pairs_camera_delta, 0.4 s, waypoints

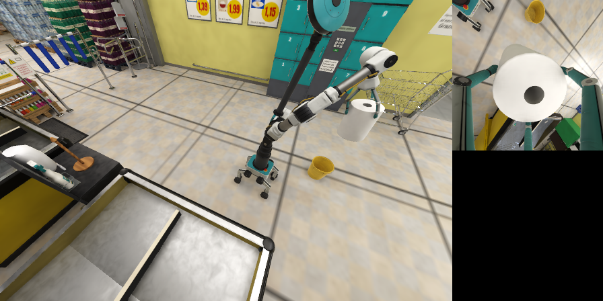R 797 -231 879, 39 70 60, 84 -1 -54, 137, tips 0 -77 201, 62 38 201, -64 39 201. Base. Camera 1980, 0 -64 -77

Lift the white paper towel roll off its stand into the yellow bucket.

position x=+0 y=+0 z=+0 rotation rx=-0.1 ry=+0.0 rz=-0.1 grip=-14 thumb thumb_x=-3 thumb_y=+28 thumb_z=+2 index index_x=-52 index_y=-22 index_z=-4 middle middle_x=+60 middle_y=-27 middle_z=-5 | base forward=+104 left=+64 turn_left=+14.2
